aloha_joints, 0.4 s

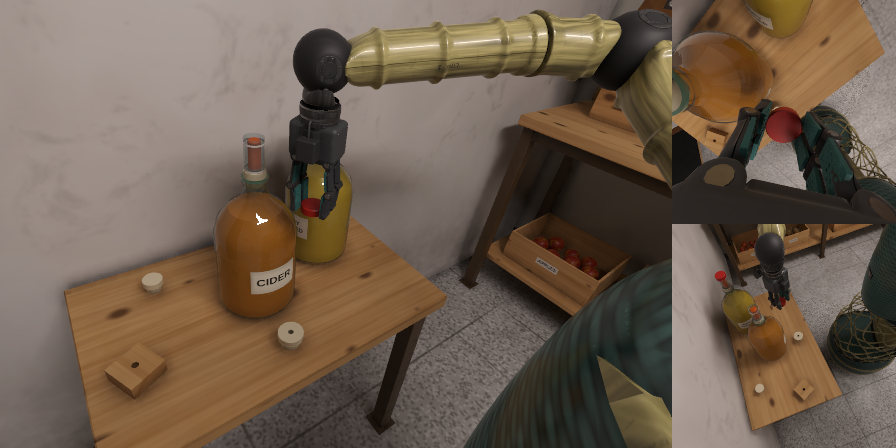R joints 114 16 81 105 112 83 -56, 604 145 302, 1 -1 -100, -61 -79 0, 43. Torso joints 471. Camera 51 296 656, 77 -28 -57, -27 -96 10
[1.993, 0.274, 1.418, 1.838, 1.950, 1.446, -0.977, 0.38, 0.471]

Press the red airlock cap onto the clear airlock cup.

[2.064, 0.229, 1.480, 1.684, 2.045, 1.557, -1.058, 0.29, 0.471]
